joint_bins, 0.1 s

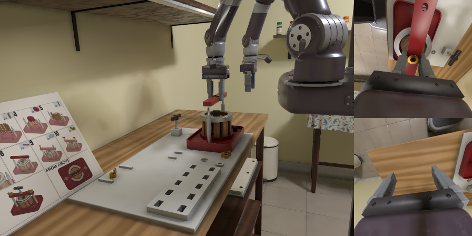R joints 43 23 21 108 0 28 -43, 323 -433 1029, 0 0 -100, 0 100 0, 94. L joints -38 25 28 87 0 39 -52, 388 -72 1040, 1 -1 -100, 100 0 1, 32. Torso joints 815. Base. Camera 80 936 1222, 42 -88 -24, -91 -42 -5

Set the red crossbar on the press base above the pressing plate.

128 128 128 128 128 128 128 255 127 129 128 128 128 128 129 0 128 128 128 128
